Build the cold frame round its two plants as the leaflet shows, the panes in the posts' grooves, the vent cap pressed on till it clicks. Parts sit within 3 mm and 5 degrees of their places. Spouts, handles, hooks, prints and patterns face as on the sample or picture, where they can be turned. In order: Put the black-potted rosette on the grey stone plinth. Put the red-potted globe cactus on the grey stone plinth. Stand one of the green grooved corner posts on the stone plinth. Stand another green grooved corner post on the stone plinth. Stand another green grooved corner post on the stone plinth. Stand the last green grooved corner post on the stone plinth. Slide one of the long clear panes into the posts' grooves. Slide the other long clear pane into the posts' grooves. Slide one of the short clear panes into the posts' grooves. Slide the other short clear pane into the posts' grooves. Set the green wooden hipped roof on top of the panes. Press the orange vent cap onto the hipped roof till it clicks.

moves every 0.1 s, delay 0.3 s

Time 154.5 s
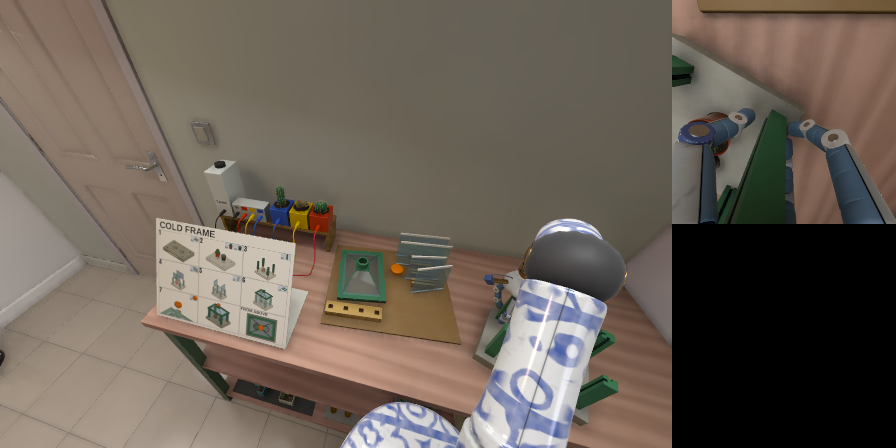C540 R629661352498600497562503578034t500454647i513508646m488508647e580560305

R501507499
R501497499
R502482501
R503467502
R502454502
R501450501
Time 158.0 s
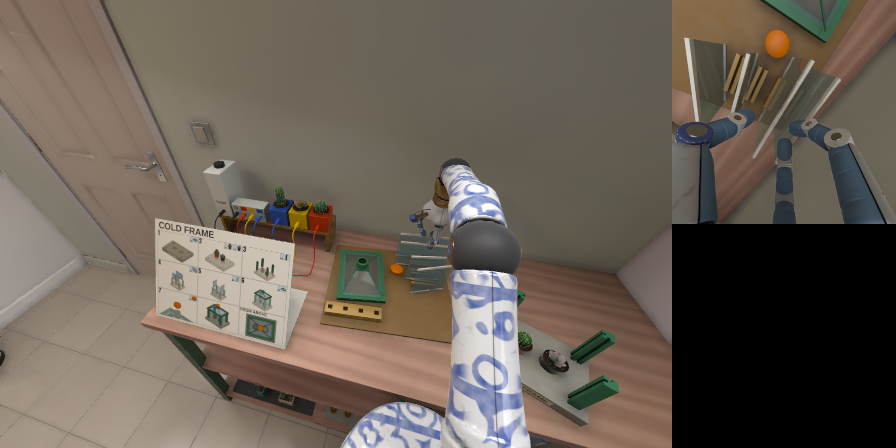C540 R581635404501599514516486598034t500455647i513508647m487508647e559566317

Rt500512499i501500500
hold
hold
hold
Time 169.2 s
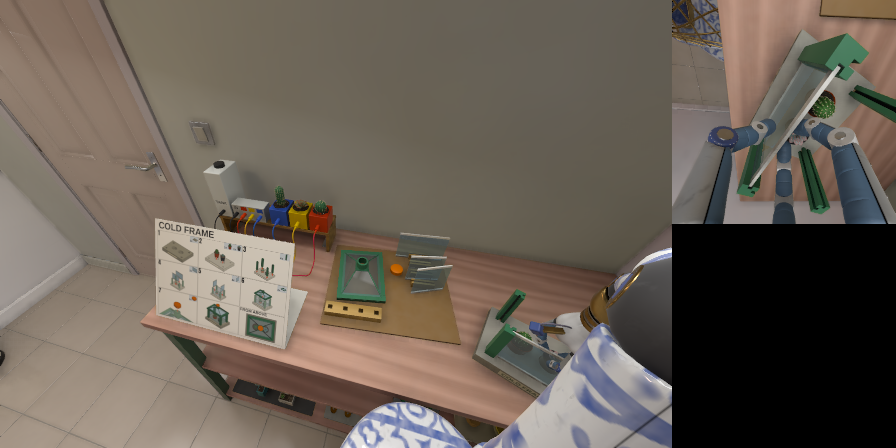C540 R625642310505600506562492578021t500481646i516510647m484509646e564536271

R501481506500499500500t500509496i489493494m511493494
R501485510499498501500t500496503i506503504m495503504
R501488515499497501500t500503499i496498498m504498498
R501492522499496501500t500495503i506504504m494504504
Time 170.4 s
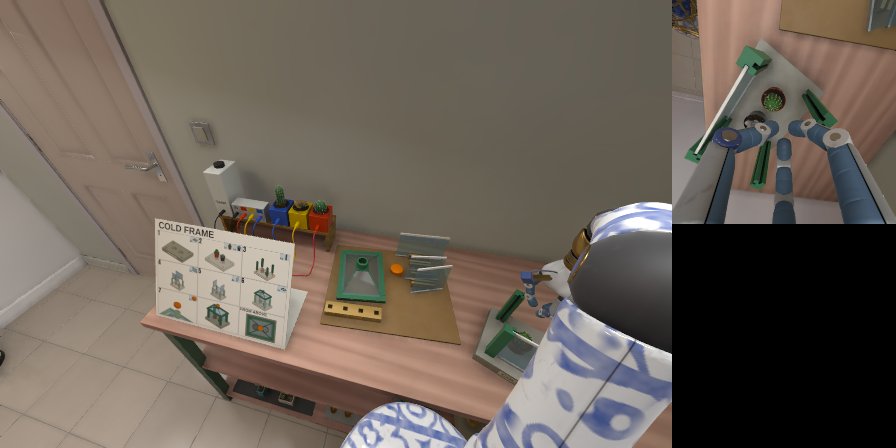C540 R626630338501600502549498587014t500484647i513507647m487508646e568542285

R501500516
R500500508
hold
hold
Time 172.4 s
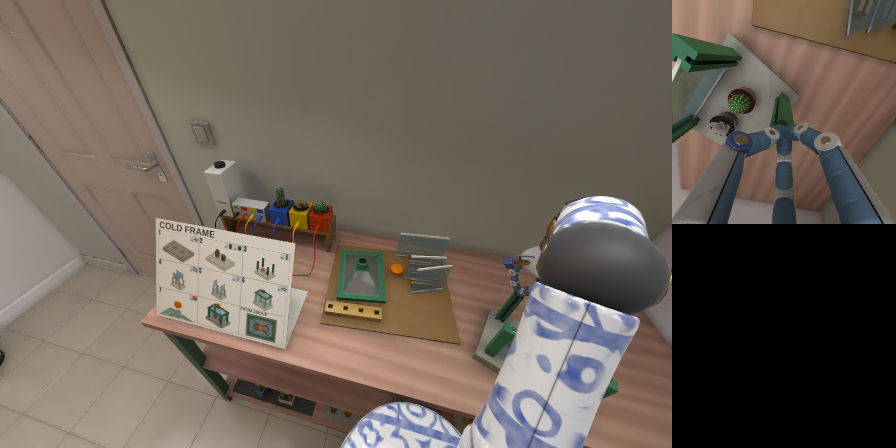C540 R627635349501600502545498589000t500495646i505503646m495503646e572549295

Rt500523485i471483476m528483476
R499514500t500524484i470482474m529483474
R499508500i470482473m530482473
R500503501t500525483i469482472m531482472
R500497501t500526482i468481471m531482471
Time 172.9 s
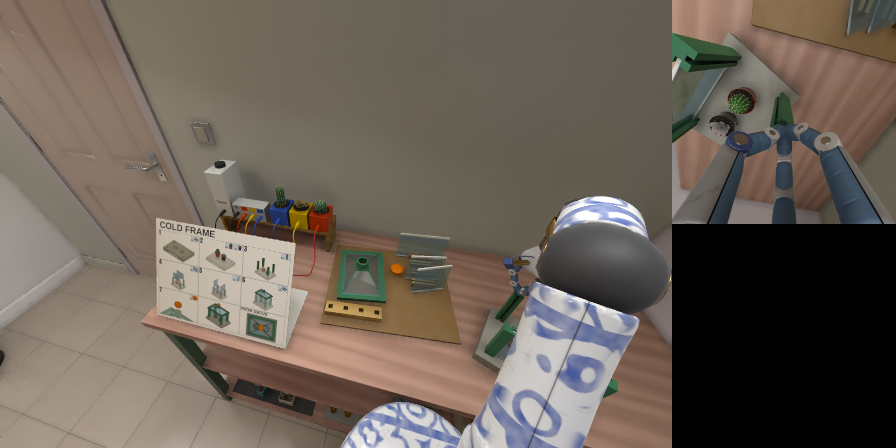C540 R627635350501600502545498589000t500495646i505503646m495503646e572549295

R500492500t500527481i468481470m532481470
R500488500i467480469m533481469
R500491500t500527480i466480468m533480468
hold
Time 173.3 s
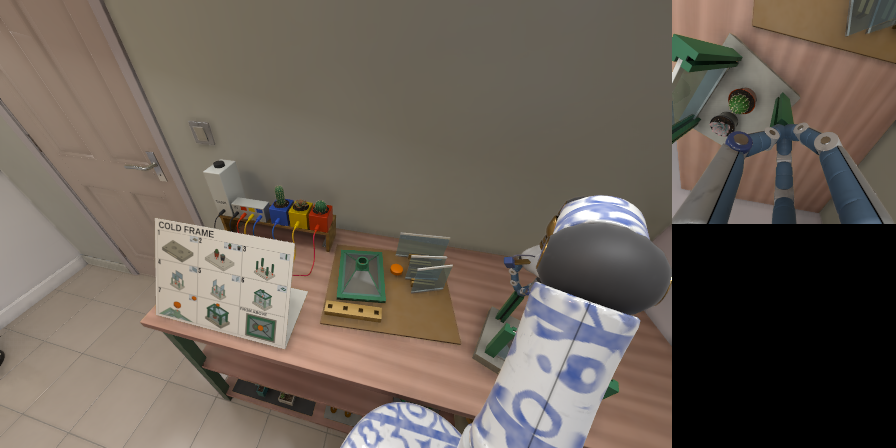C540 R626634349500600501545499589000t500495646i505503646m495503646e571548293

hold
hold
R492501511501499500500t500524483i470482472m530482473
R484501524501498499500t500510492i485491487m515491487
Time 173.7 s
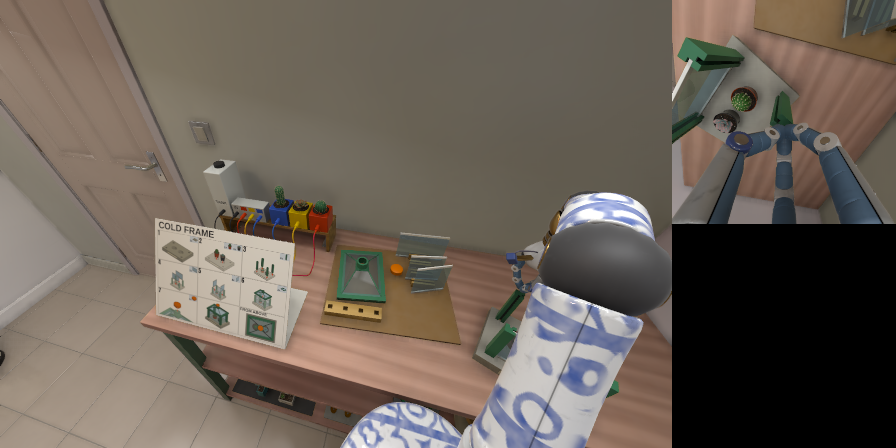C540 R626631349500600501545499589000t500495646i505503646m495503646e571548293

R475502536503496499500t500492499i505503498m496503498
R470503543504494499500t500485501i512508501m488508501
R468503546505493499500i512508502
R467503549505492499500i509506502m491506502
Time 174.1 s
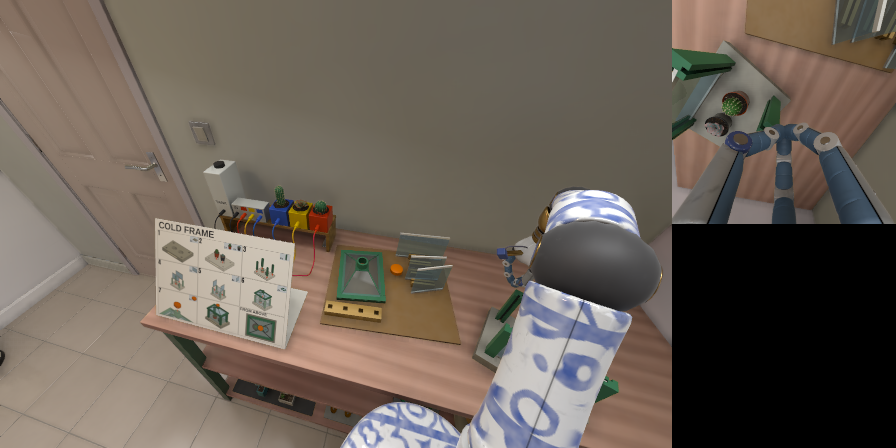C540 R622631356501600502543498590000t500494646i505503646m494503646e570549295

R466503549505492499500i504502501m496502501
R466503549506493499500t500500499i501500500
R467503548506493499500t500501500
R467503548506493498500t500501500
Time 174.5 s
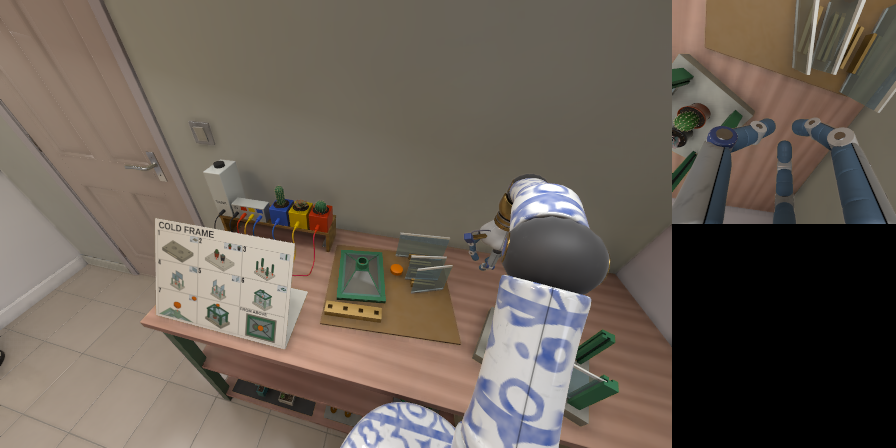C540 R607633378502600509532491594024t500480647i517511647m483511647e566554304

R468503547505493498500i500499500m501499500
R469502545505493499500
R474502539505494499500
R478502532504495499500
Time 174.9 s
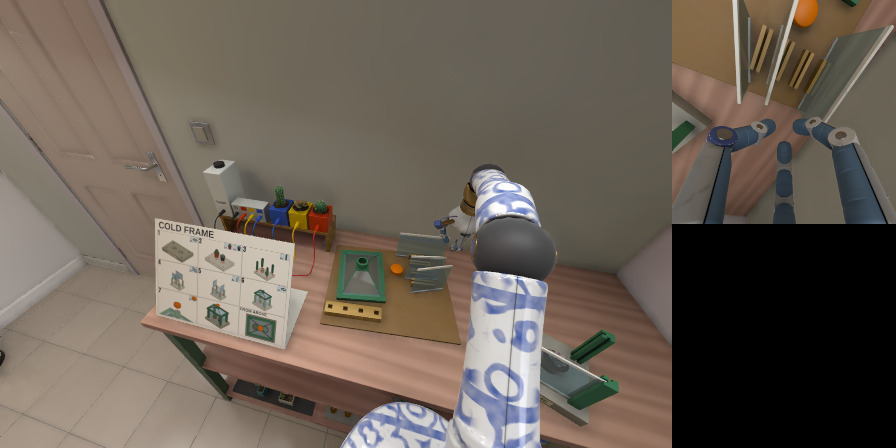C540 R593634398503599516522484596023t500480647i517510647m483510647e562562313

R484501523
R490501515
R496500508
R499500502
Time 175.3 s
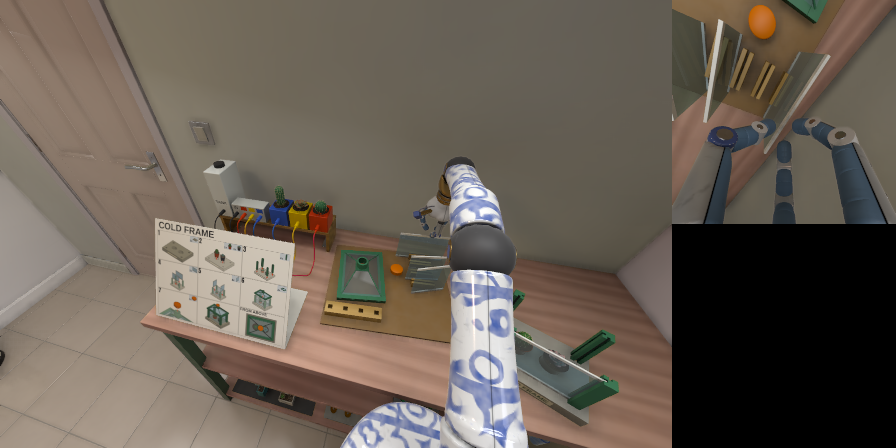C540 R583635412503598521515479597022t500481647i517510647m484510647e560573321

R500500500
hold
R500502500
R500509499
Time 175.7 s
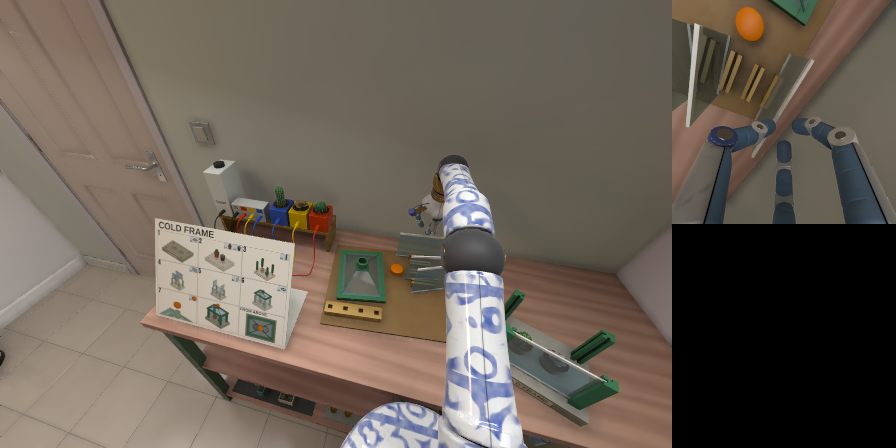C540 R582635414503598521516479596022t500481647i517510647m484510647e560575322

R500517499500500499500
R500520500
R501520500
R501517500
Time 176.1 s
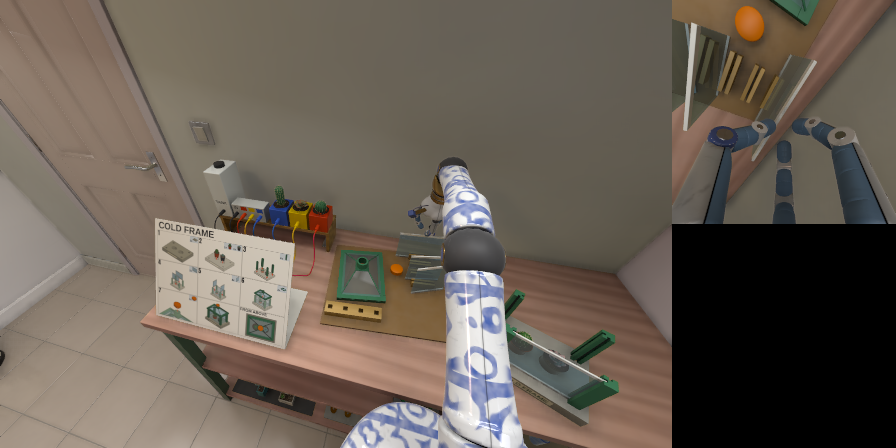C540 R582637414503598521516479596022t500481647i517510647m484510647e560575322

R500512500
R500506500
hold
hold
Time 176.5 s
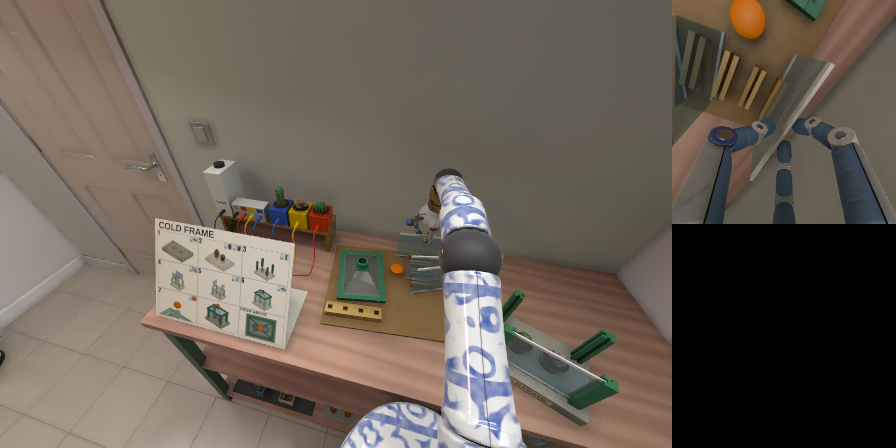C540 R582645414503598521515479596022t500481647i517510647m484510647e559576323

hold
Rt500505500i495497500m505497500
hold
Rt500505500i495497500
Rt500505500i495497500m505497500
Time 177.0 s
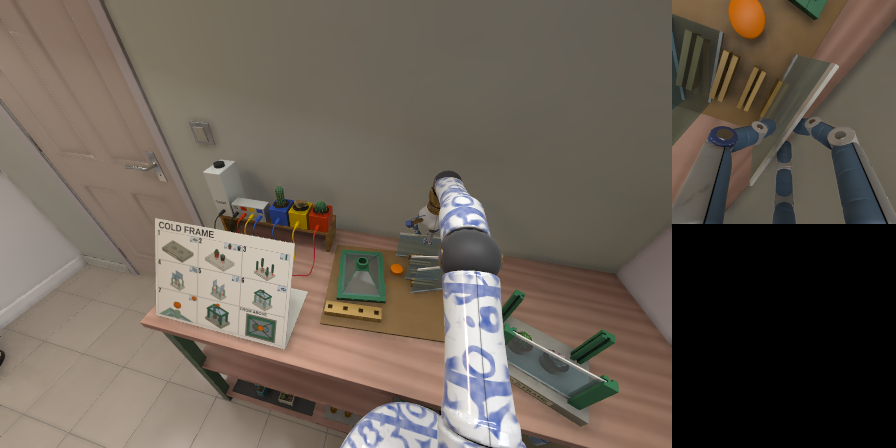C540 R582646414503598521515479596021t500481647i516509647m484509647e559576323

Rt500505500i495497500m505497500
Rt500505500i495497500m505497500
Rt500500499i494497499m506496499
Rt500499499i493496499m506496499
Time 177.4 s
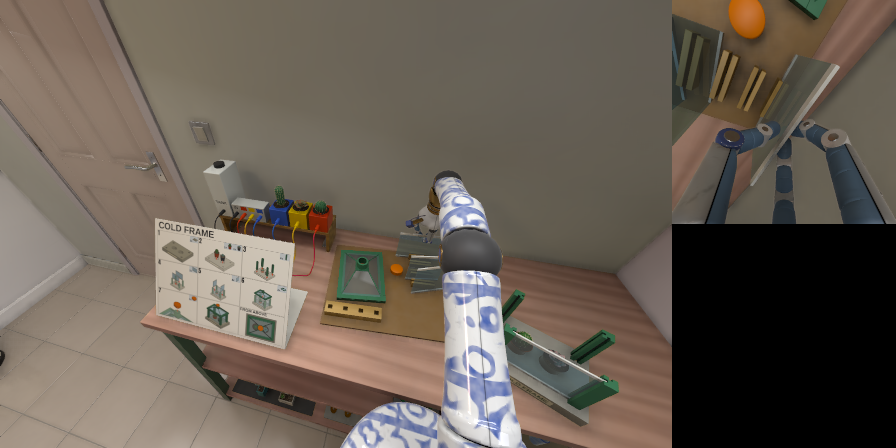C540 R582646414503598521515479596008t500488647i511506647m490506647e559576323

Rt500512494i485491490m515491490
Rt500524487i474485478m525485478
Rt500531480i467481466m533481466
Ri468481468m532481468
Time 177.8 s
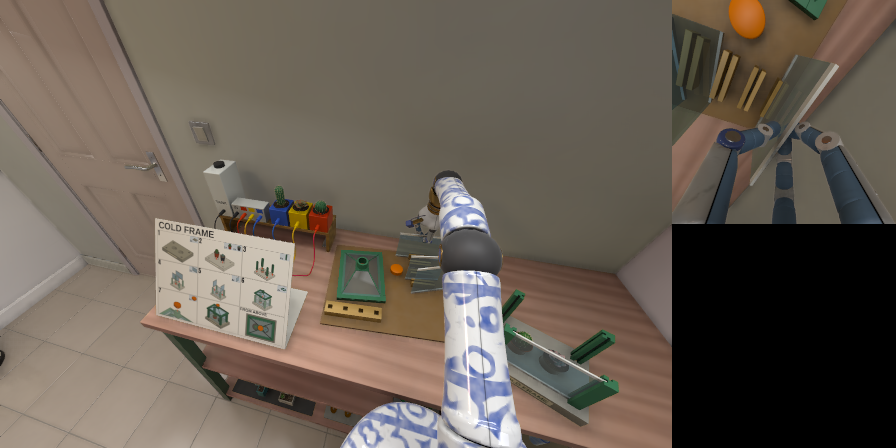C540 R582646414503598521515479596002t500487647i506504648m494504648e559576323

R500493500
R500483500
R501472500
R502465498
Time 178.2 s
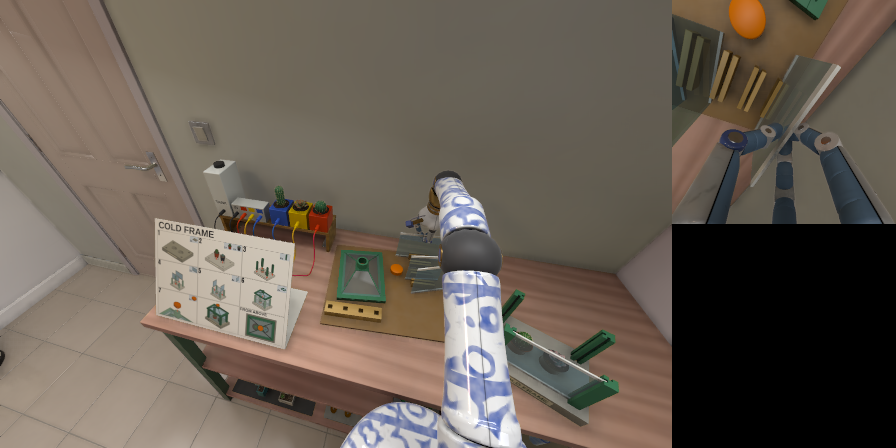C540 R582646414503598521515479597000t500490646i505504646m495504646e559576323

R504464495500502500500
R507467490500504501500
R511470486499504501500
R515472481499504501500
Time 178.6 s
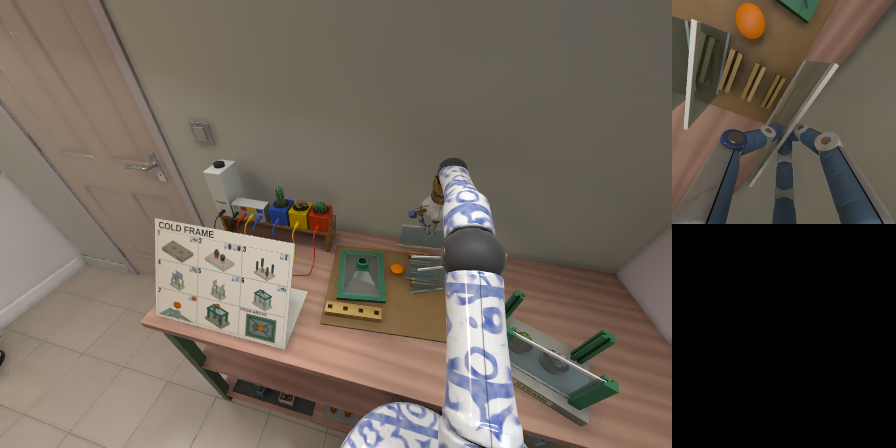C540 R583634413503598521516479596000t500490646i505504646m495504646e560574322

R519475477498505500500
R522476472498506500500
R526477468498507501500
R529478464498507501500
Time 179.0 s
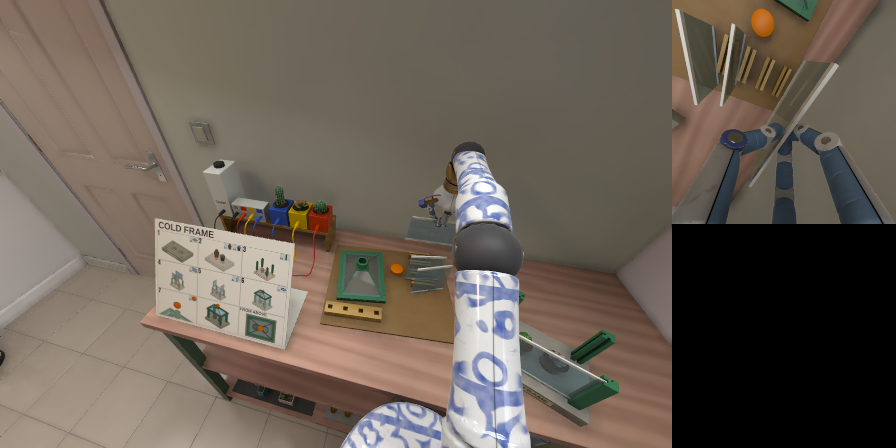C540 R589621405504598520523480595000t500490646i505504646m495504646e562566316

R532480460498507501500
R532482458498508501500
R534483457498508500500
R535484456498508500500
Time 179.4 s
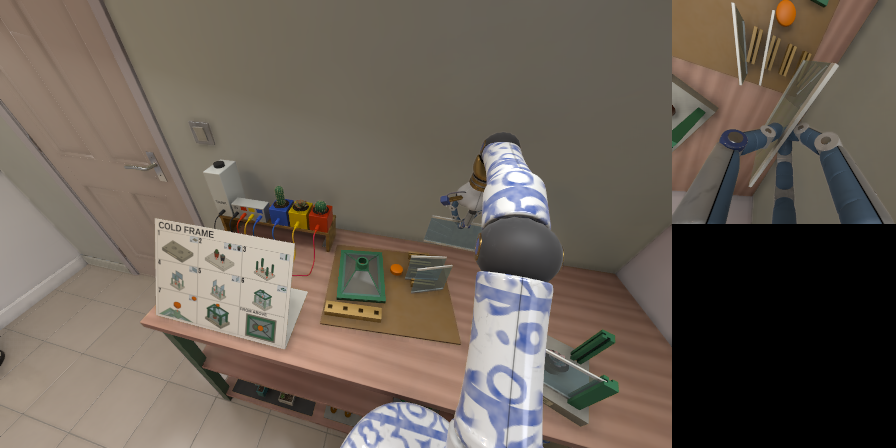C540 R601613391504598517532482593000t500490646i505504646m495504646e564556307

R535485456497508501500
R534485456497508501500
R535486457498508500500
R535487456498508500500e505492485
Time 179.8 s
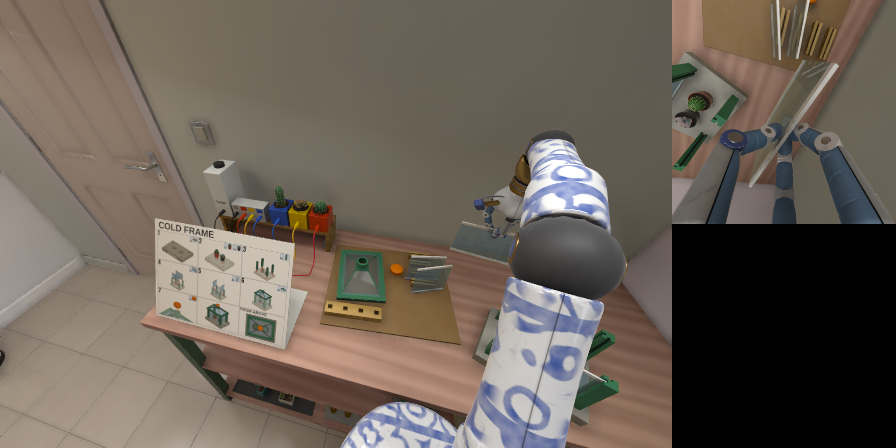C540 R615607373505599514543485589000t500490646i505504646m495504646e567549296

R534488457498508500500
R534491457498508500500
R532494460498507500500
R527498465498506500500
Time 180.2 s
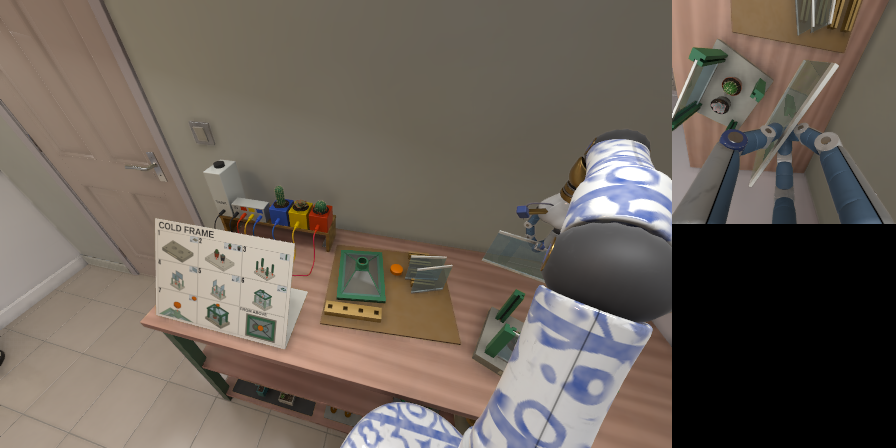C540 R629602354506599511553487584000t500490646i505504646m495504646e570545289

R522504471498505500500
R517509477499504500500
R512512483499502500500
R506513491
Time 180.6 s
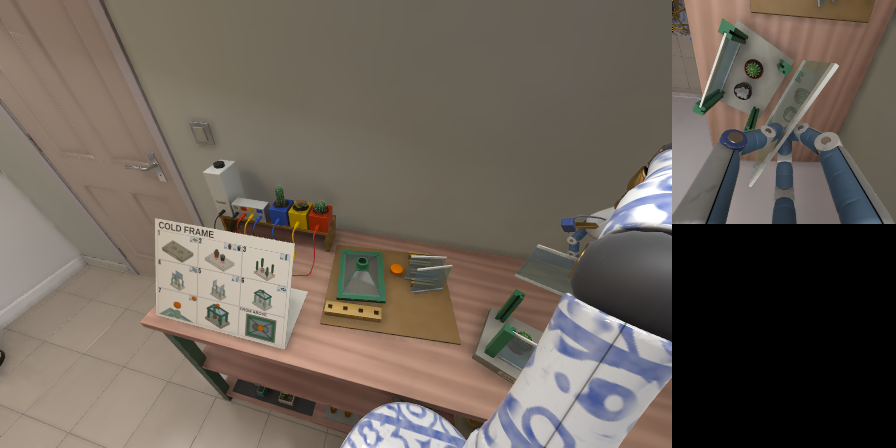C540 R641601339507599508561489579000t500490646i505504646m495504646e573544285

R501509496
R500504499
hold
hold
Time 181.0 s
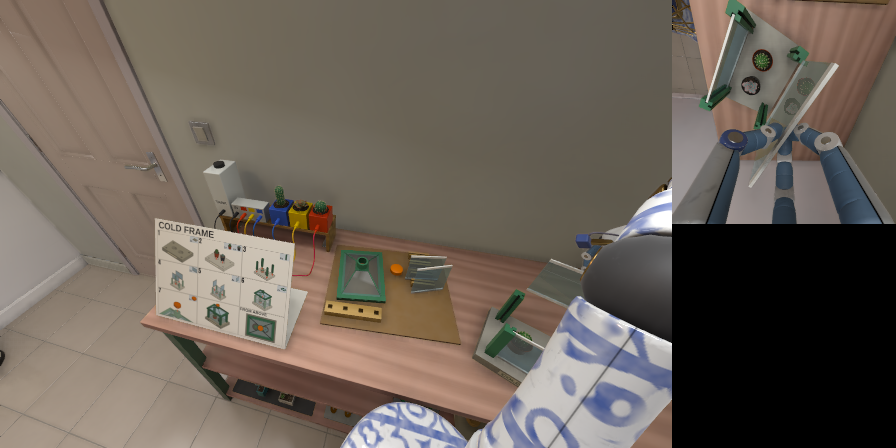C540 R644606335507599508562490578000t500490646i505504646m495504646e574544284

hold
R499500499
R500503499499500501500
R500504500499500502500
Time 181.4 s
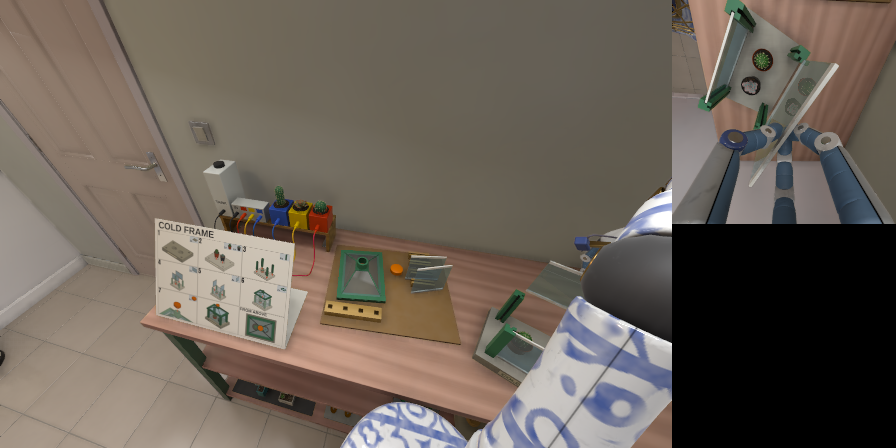C540 R644607334507599507562490578000t500490646i505504646m495504646e574544284

R500505500499500502500
R500505500
R500504500500500501500
R500502500
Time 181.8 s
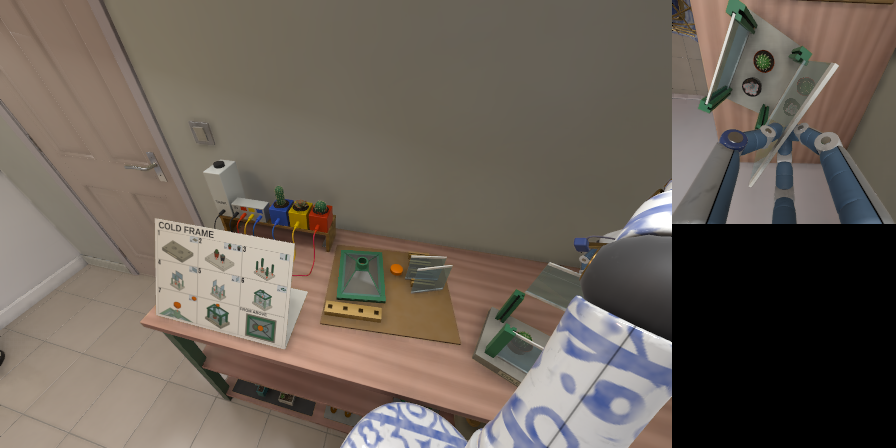C540 R644608334505600507562492578000t500490646i505504646m495504646e574544284

R500502499
R500504499
R500504500
R500502500
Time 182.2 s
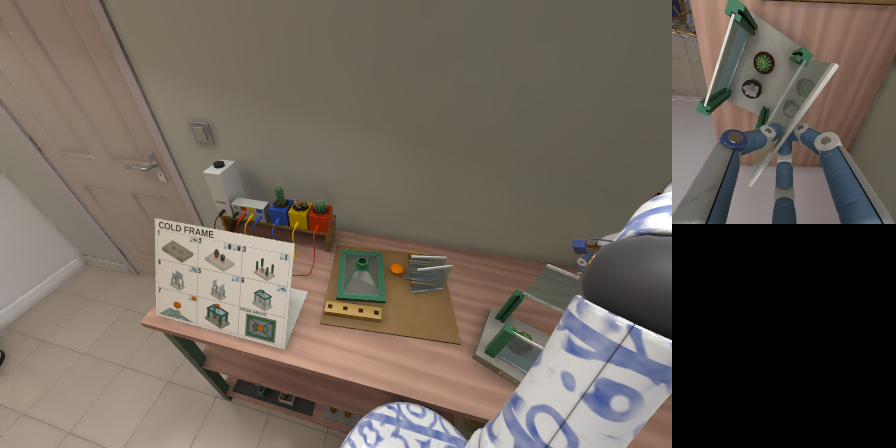C540 R644610334504600506562493578000t500490646i505504646m495504646e575545285

hold
hold
R500501500
R500508500
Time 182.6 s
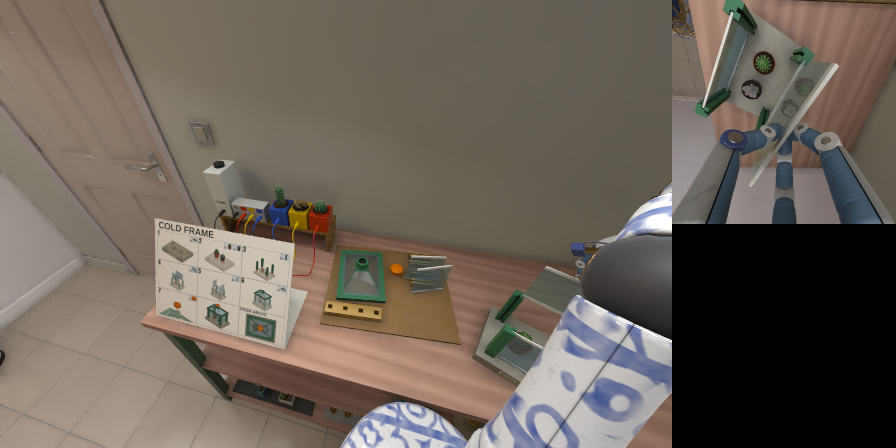C540 R644611334504600506562493578000t500490646i505504646m495504646e575545285

R499516500
R499524500
R500528500
R500531500
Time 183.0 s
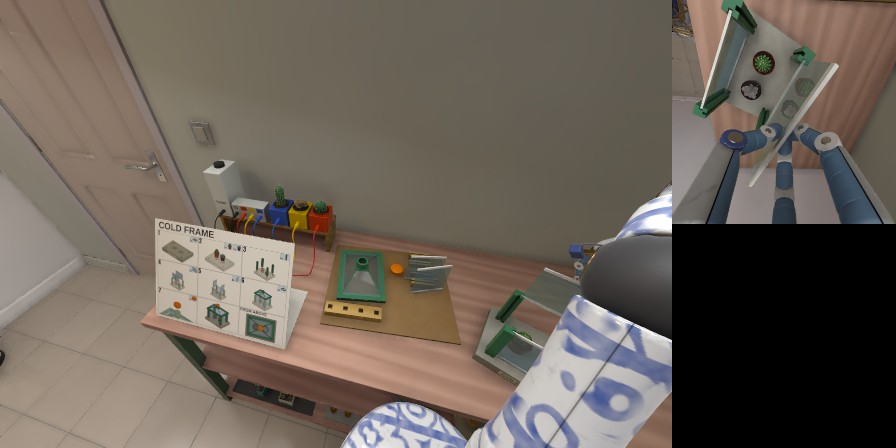C540 R644615334504600506562493578000t500490646i505504646m495504646e575545285

R500531500
R500530500
R500528499
R499525499
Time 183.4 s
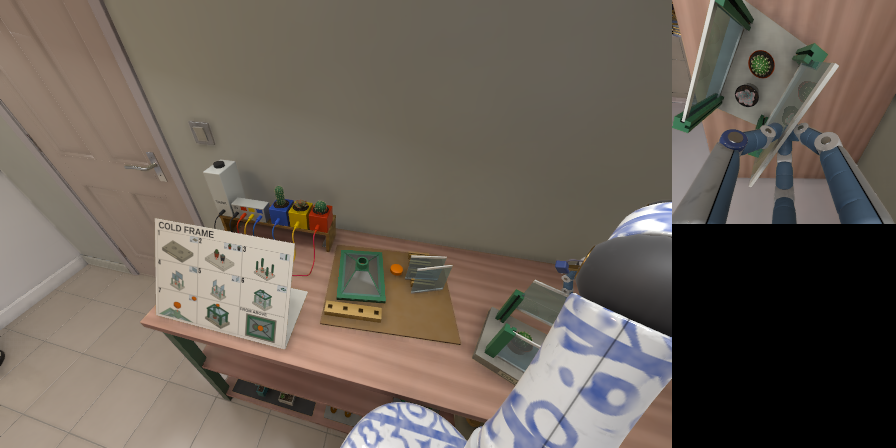C540 R644628335504600506562493578000t500490646i505504646m495504646e576547287

R499520500
R500514500
R500509500
R500504500
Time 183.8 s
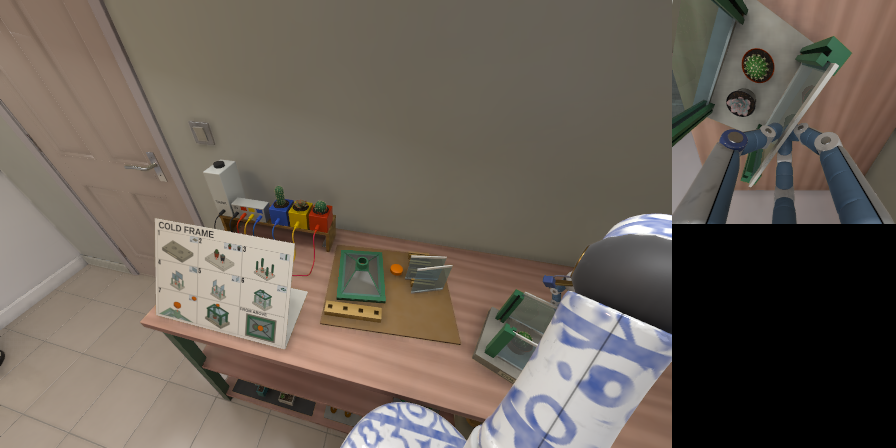C540 R644639335504600506562493578000t500490646i505504646m495504646e578549289

hold
hold
Rt500515492i482489487m518489487
Rt500500501i499500500m501500500
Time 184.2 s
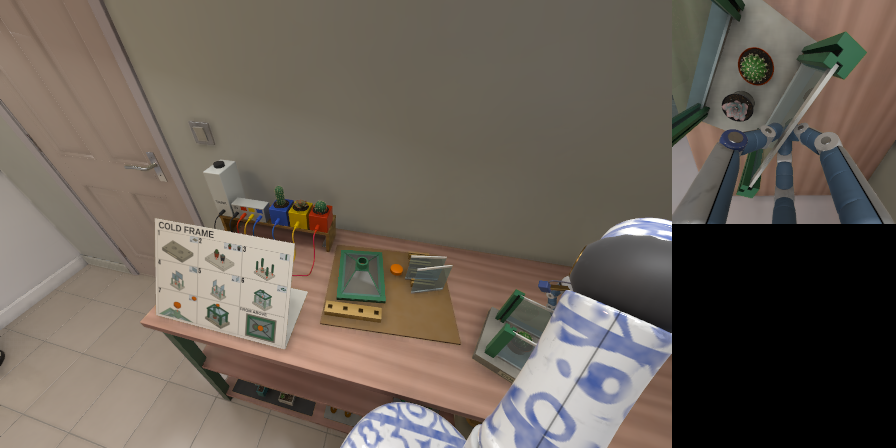C540 R645641335504600506562493578000t500490646i505504646m495504646e579549290

Rt500499500i501500500m499500500
Rt500499499i501501499m499501499
Rt500499499i501500499m499500499
Rt500498499i502501499m498501499
Rt500492499i508504500m491504500
Rt500491499i508504500
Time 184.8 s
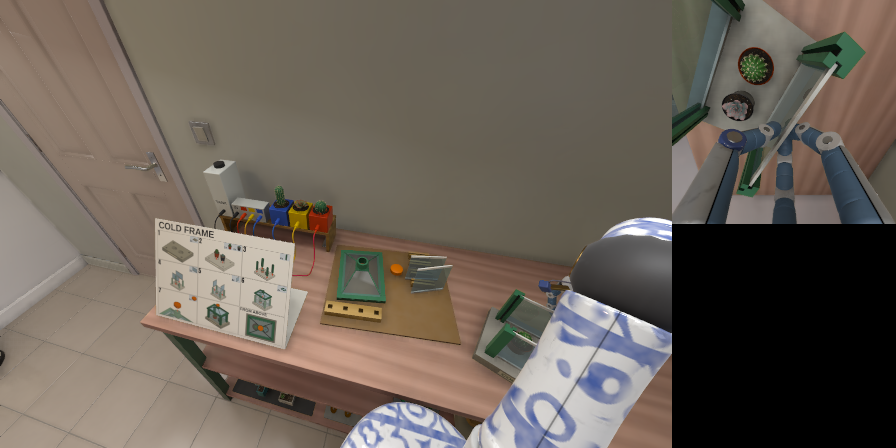C540 R645641335504600506562493578003t500487647i507505647m493505647e579549290

Rt500494501i507503501
Rt500500501i504502501
R500498500
R500488500
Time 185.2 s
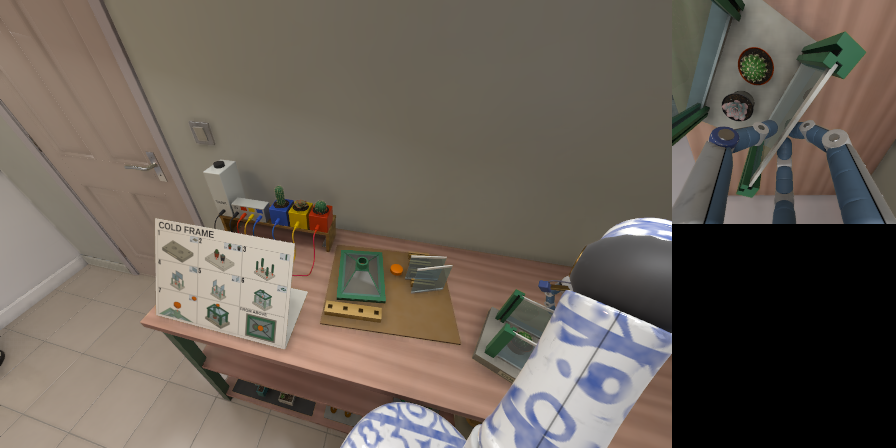C540 R645641335504600506562493578016t500481646i512508646m487508646e579549290

R499477500i501500500
R496474502500499500500
R494477506500498500500
R488482511499496500500
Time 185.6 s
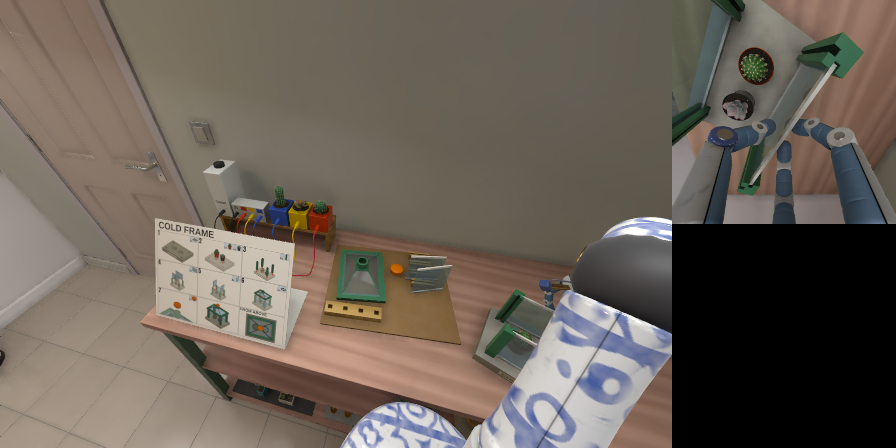C540 R645638335504600506562492578021t500481647i516510647m484509646e578548289

R481486516499495500500
R474490521499493500500
R469494525499491501500
R464499530499490501500
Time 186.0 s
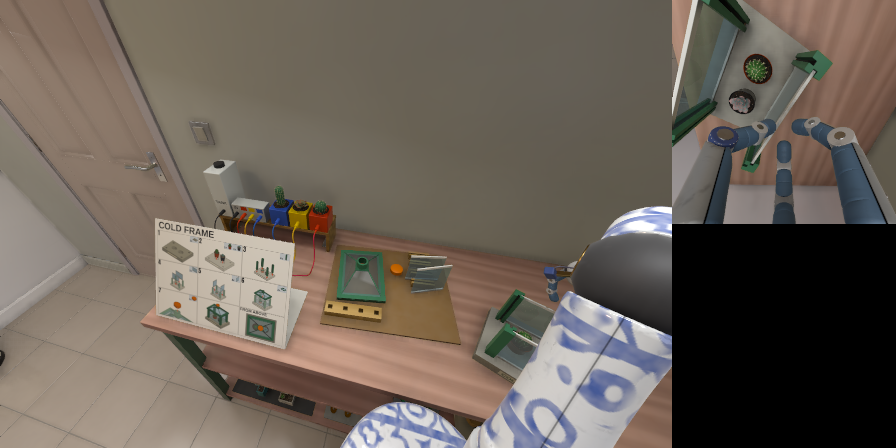C540 R641629338504600506559493580021t500481647i516509647m484509646e574546288

R460502533499489501500
R457504534499488500500
R456506536499488501500
R455507537499488501500
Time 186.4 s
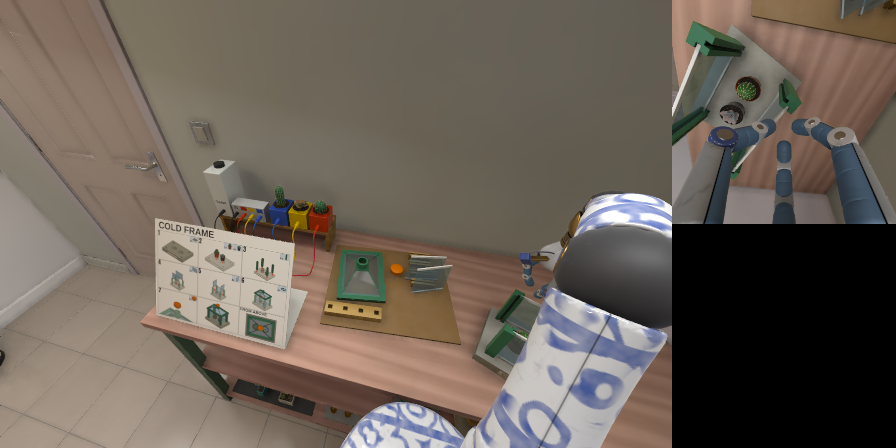C540 R627627349503600505548494587021t500481647i516509647m484509646e569546291

R455508537499487501500
R455508536499487501500
R455507536499487501500
R457507536499488501500
